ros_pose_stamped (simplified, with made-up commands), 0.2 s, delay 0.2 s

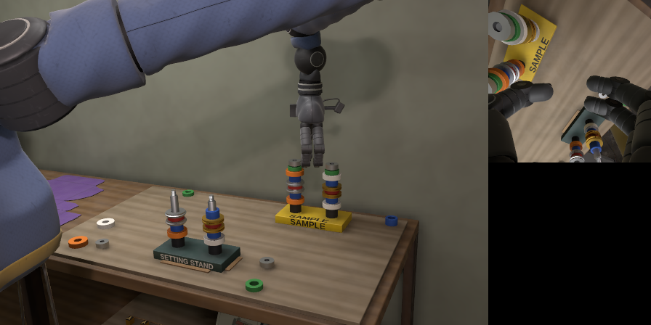R 724 -478 230, -2 1 -100, -93 -37 1, 41, tips 0 -33 159, 15 31 160, -15 31 160. Base. Camera -484 -818 612, 88 38 -29, 38 -92 -5
pose: {position: {x: 0.7241, y: -0.4777, z: 0.2297}, orientation: {x: -0.827, y: 0.562, z: 0.011, w: 0.000}}
gripper: {position: 0.0410}
thumb: {thumb_x: 0.0000, thumb_y: -0.0328, thumb_z: 0.1589}
index: {index_x: 0.0152, index_y: 0.0306, index_z: 0.1600}
middle: {middle_x: -0.0152, middle_y: 0.0309, middle_z: 0.1601}
base: {forward: 0.0000, left: 0.0000, turn_left: 0.000}

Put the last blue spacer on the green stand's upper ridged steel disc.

pose: {position: {x: 0.7945, y: -0.5551, z: 0.2091}, orientation: {x: -0.853, y: 0.521, z: 0.003, w: -0.003}}
gripper: {position: 0.0408}
thumb: {thumb_x: 0.0000, thumb_y: -0.0327, thumb_z: 0.1590}
index: {index_x: 0.0152, index_y: 0.0307, index_z: 0.1599}
middle: {middle_x: -0.0152, middle_y: 0.0312, middle_z: 0.1600}
